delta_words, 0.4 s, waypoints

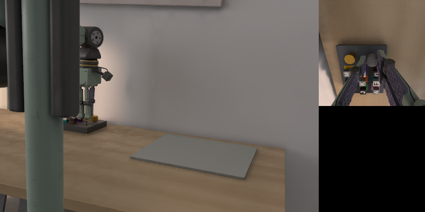R -226 241 1157, 0 100 -1, -36 0 -93, 22. Base. Camera 1027, 1 18 98, 100 -6 0

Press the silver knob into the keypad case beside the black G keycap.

R left 3 down 4 away 1 tipaway 0 close 22 B500500500
